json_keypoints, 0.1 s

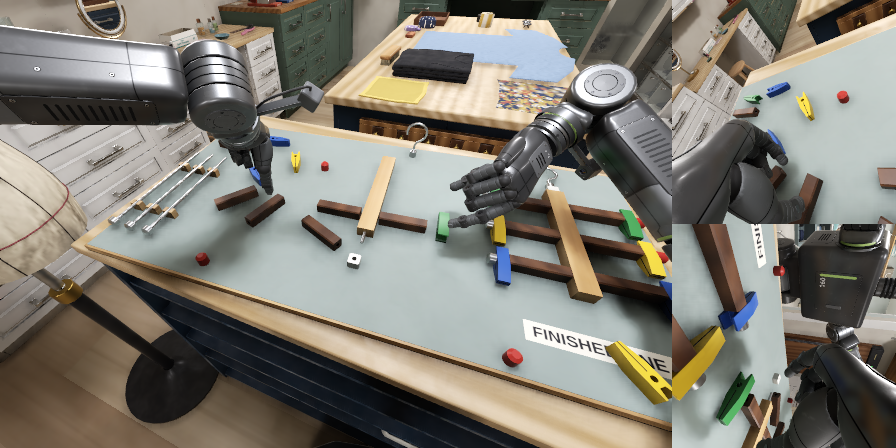R 519 -131 86, 13 75 -65, -98 18 0, 53, tips 15 0 124, 15 93 125, 6 44 74, -10 41 65, -22 40 58. L 553 202 84, 1 -2 -100, -94 -35 0, 25, tips 15 -19 124, 16 -74 126, 7 -44 74, -10 -41 65, -22 -39 59. Base. Camera 159 12 390, 69 11 -72, 14 -99 -2
{"right": {"points": [503.1, -221.2, 164.1, 555.2, -137.7, 86.4, 483.1, -124.7, 86.5], "thumb": [15.2, 0.2, 124.5], "index": [15.2, 93.2, 125.4], "middle": [6.3, 43.5, 74.0], "ring": [-10.3, 40.6, 65.2], "little": [-21.9, 39.7, 58.0]}, "left": {"points": [552.1, 204.2, 204.2, 531.9, 194.4, 84.2, 573.7, 210.2, 84.2], "thumb": [15.1, -19.3, 124.4], "index": [15.5, -74.1, 125.6], "middle": [6.5, -43.9, 73.7], "ring": [-9.8, -41.0, 65.2], "little": [-21.6, -39.5, 58.9]}, "base": [0.0, 0.0, 0.000]}

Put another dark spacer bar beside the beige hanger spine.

{"right": {"points": [503.1, -220.9, 164.4, 555.2, -137.2, 86.7, 483.0, -124.3, 86.9], "thumb": [15.1, -0.3, 124.5], "index": [14.4, 93.5, 125.2], "middle": [6.3, 43.9, 73.8], "ring": [-10.3, 40.7, 66.3], "little": [-21.0, 39.7, 59.2]}, "left": {"points": [554.9, 256.0, 200.0, 536.9, 243.5, 80.0, 574.4, 267.1, 80.0], "thumb": [14.9, -20.1, 124.4], "middle": [6.5, -44.0, 73.7], "ring": [-9.8, -40.1, 65.7], "little": [-20.6, -39.5, 59.7]}, "base": [0.1, 0.0, 0.000]}
